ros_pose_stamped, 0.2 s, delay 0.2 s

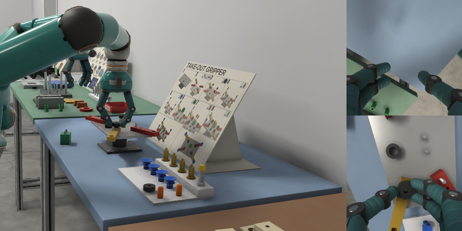R 463 -119 950, 0 0 -100, 100 -2 0, 18, tips 0 -18 145, 12 17 147, -12 17 146. L 392 335 1005, 0 0 -100, -78 -63 0, 41, tips 0 30 145, 12 -29 146, -12 -29 146. Base. Camera 250 -1367 1217, 29 94 -19, 96 -29 5
right_pose: {position: {x: 0.4635, y: -0.1190, z: 0.9500}, orientation: {x: 0.714, y: 0.700, z: 0.002, w: 0.001}}
right_gripper: {position: 0.0178}
right_thumb: {thumb_x: 0.0000, thumb_y: -0.0177, thumb_z: 0.1452}
right_index: {index_x: 0.0115, index_y: 0.0174, index_z: 0.1467}
right_middle: {middle_x: -0.0115, middle_y: 0.0170, middle_z: 0.1464}
left_pose: {position: {x: 0.3915, y: 0.3345, z: 1.0049}, orientation: {x: -0.902, y: 0.432, z: 0.002, w: 0.000}}
left_gripper: {position: 0.0414}
left_thumb: {thumb_x: 0.0000, thumb_y: 0.0298, thumb_z: 0.1453}
left_index: {index_x: 0.0115, index_y: -0.0288, index_z: 0.1462}
left_middle: {middle_x: -0.0115, middle_y: -0.0285, middle_z: 0.1464}
base: {forward: 0.0000, left: 0.0000, turn_left: 0.000}

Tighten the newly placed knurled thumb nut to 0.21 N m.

right_pose: {position: {x: 0.4647, y: -0.1165, z: 0.9510}, orientation: {x: 0.953, y: 0.301, z: 0.005, w: -0.001}}
right_gripper: {position: 0.0030}
right_thumb: {thumb_x: 0.0000, thumb_y: 0.0036, thumb_z: 0.1355}
right_index: {index_x: 0.0115, index_y: 0.0014, index_z: 0.1408}
right_middle: {middle_x: -0.0115, middle_y: 0.0012, middle_z: 0.1406}
left_pose: {position: {x: 0.3918, y: 0.3346, z: 1.0048}, orientation: {x: -0.902, y: 0.432, z: 0.002, w: 0.000}}
left_gripper: {position: 0.0412}
left_thumb: {thumb_x: 0.0000, thumb_y: 0.0293, thumb_z: 0.1458}
left_index: {index_x: 0.0115, index_y: -0.0290, index_z: 0.1462}
left_middle: {middle_x: -0.0115, middle_y: -0.0279, middle_z: 0.1467}
base: {forward: 0.0001, left: 0.0000, turn_left: 0.000}
